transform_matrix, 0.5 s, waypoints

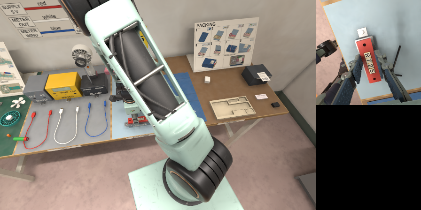R 389 83 54, 1 0 -100, 98 -19 1, 31. Base. Camera -13 110 754, 52 -19 -83, -35 -94 0
matrix: 0.186 0.983 0.005 0.389 0.983 -0.186 -0.002 0.083 -0.001 0.006 -1.000 0.054; gripper: 0.031
base: 0.000 0.000 0.000

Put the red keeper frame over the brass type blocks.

matrix: 0.185 0.983 0.006 0.389 0.983 -0.185 -0.001 0.083 0.000 0.007 -1.000 0.045; gripper: 0.001
